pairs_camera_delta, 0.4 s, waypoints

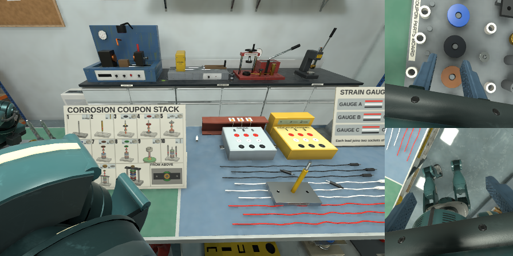R 292 12 75, 0 83 56, 72 39 -57, 110. L -697 93 584, -48 71 51, 8 -55 83, 38. Base. Head 44 34. Camera 502, 0 -83 -56

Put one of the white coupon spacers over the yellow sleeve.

R: position x=+0 y=+0 z=+0 | L: position x=-46 y=+53 z=-28 rotation rx=+0.1 ry=-7.7 rz=-3.6 | base forward=+0 left=+0 turn_left=+0.0
